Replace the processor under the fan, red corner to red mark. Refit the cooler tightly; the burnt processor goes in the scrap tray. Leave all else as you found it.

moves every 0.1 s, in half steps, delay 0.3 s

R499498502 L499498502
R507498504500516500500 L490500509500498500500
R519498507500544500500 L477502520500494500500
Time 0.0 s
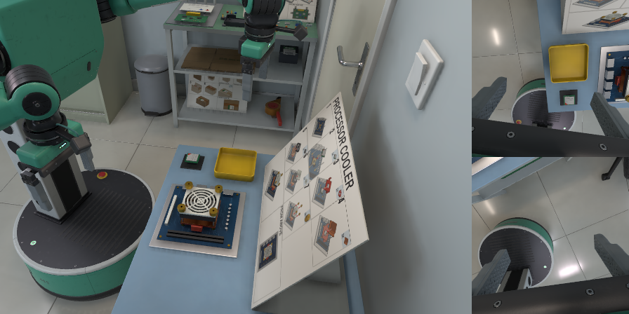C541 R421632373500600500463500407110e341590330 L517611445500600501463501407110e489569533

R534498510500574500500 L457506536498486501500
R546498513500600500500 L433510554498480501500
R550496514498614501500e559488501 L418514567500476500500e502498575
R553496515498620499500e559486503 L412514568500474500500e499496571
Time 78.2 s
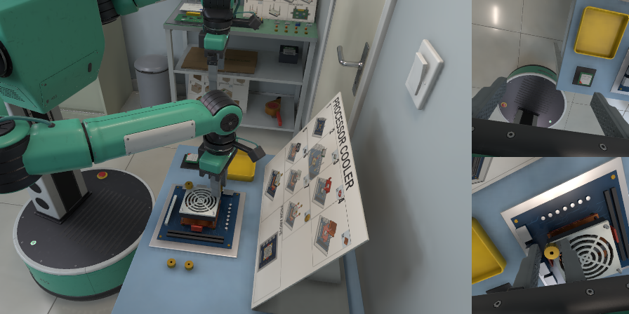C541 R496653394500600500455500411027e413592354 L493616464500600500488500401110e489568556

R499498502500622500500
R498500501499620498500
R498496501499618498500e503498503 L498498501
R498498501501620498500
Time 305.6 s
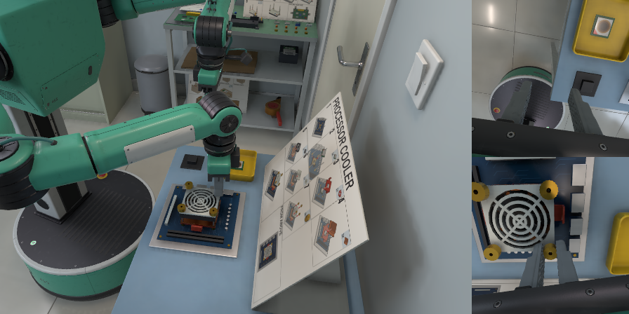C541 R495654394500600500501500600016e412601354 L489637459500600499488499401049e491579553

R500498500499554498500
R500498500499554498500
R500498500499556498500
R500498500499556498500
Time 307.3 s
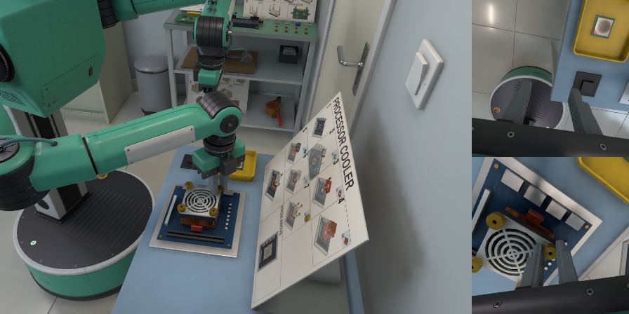C541 R495654394500600500580500560016e412602354 L489637459500600499488499401049e491579553

R499496502
R499482502
R498464499500496500500
R490446488500482500500
R482442474500464500500
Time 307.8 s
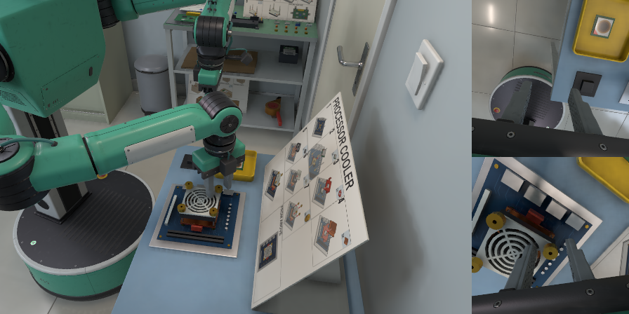C541 R495653394499600500580500560040e412602354 L489637459500600499488499401049e491579553

R469450451500430500500
R459466433500402500500
R453476420500388500500
R453478420501384502500
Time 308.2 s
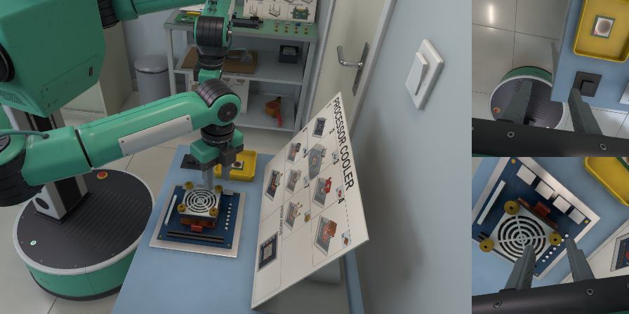C541 R494644391500600500572500569040e411598353 L489637459500600499488499401049e491579553

R453478420499384502500
R453476420498382501500
R451476421500384500500
R454478422501386502500
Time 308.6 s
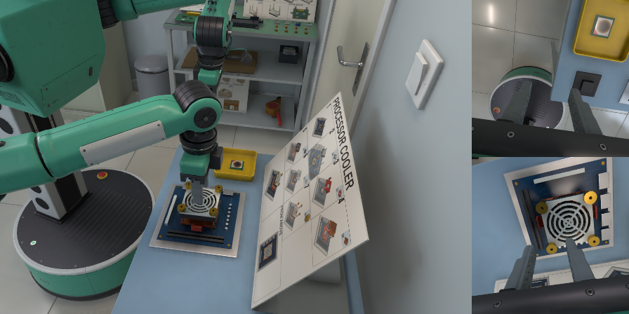C541 R485638376500600500505500600040e399596344 L489637459500600499488499401049e491579553

R454478422501386502500
R457478425499390502500e457490484
R464482444498416501500e465490488
R476488463500444500500
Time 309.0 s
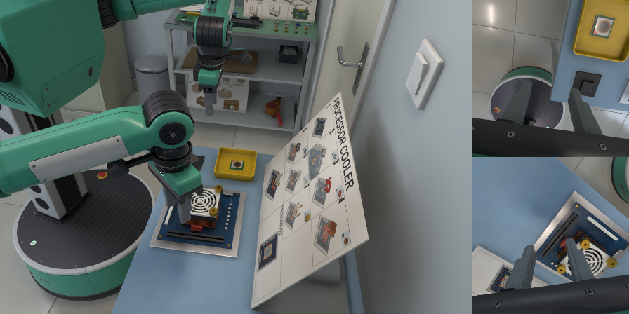C541 R476634359500600500429500570040e387595338 L489637459500600499488499401049e491579553

R489492484500470500500
hold
hold
R499498502
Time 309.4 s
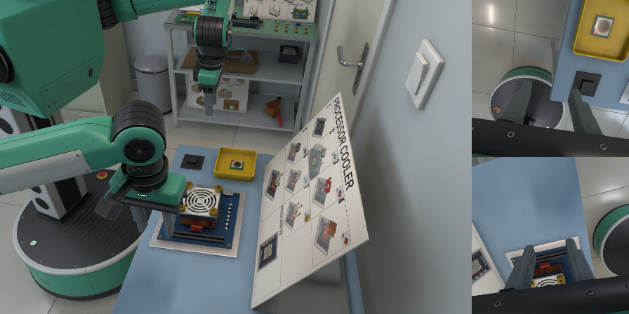C541 R468631346500600500401500516040e379593335 L489637459500600499488499401049e491579553

hold
hold
hold
hold
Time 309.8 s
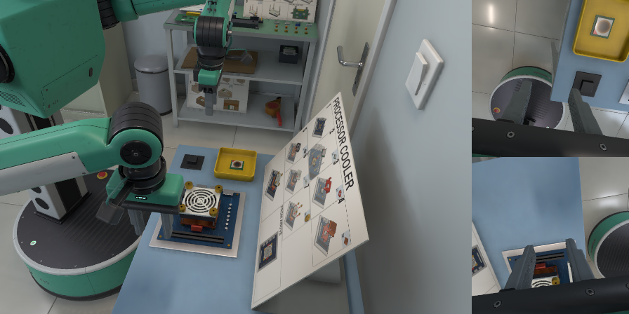C541 R468631346500600500401500511040e378593335 L489637459500600500488500401049e491579553

hold
hold
hold
hold
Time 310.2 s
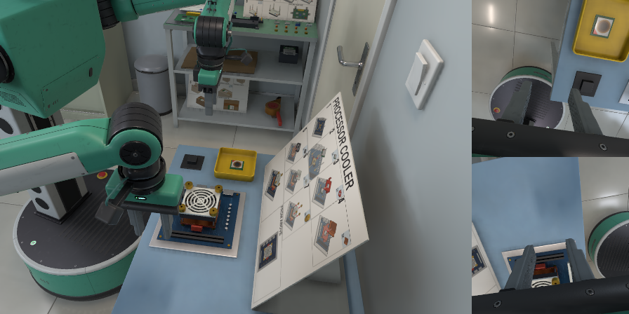C541 R468631346500600500401500512040e378593335 L489637459500600500488500401049e491579552

hold
hold
hold
hold
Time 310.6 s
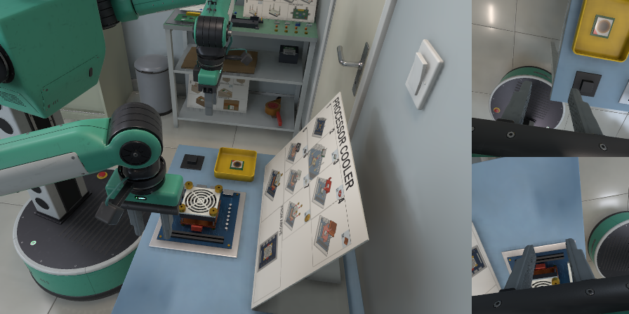C541 R468631346500600500401500512040e378593335 L489637459500600500488500401049e491579552

done
